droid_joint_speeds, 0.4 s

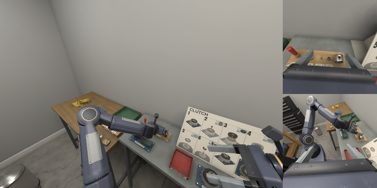R joints -45 -9 -28 107 33 73 109, 310 -58 1226, -3 84 -54, 98 -8 -17, 110. L joints 45 40 61 117 53 -42 88, 579 200 996, 82 -6 -57, -7 -100 -1, 110. Torso joints 510. Base. Camera 50 48 1553, 76 46 -46, 52 -86 0

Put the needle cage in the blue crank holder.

[0.00, 0.00, 0.00, 0.00, 0.00, 0.00, 0.00, 0.00, 0.02, 0.02, 0.03, 0.01, 0.01, -0.03, -0.01, 0.00, -0.001, 0.000, 0.000, 0.000]
